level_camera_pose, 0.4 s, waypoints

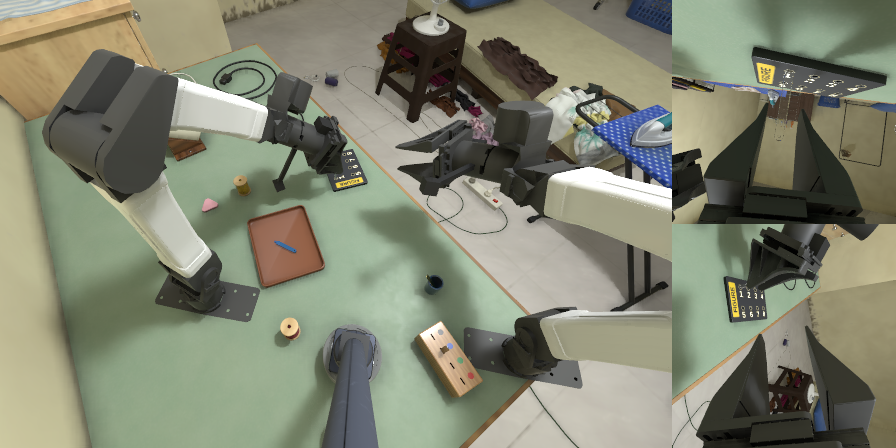R 126 423 406, -67 39 63, -20 -91 36, 42. L 0 544 497, 76 61 23, -29 0 96, 32. Camera 595, 0 85 52, 100 0 0
R531606351433539563480409536042 L500636374576561523471500596032

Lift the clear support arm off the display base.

L500636374576561523471500596000
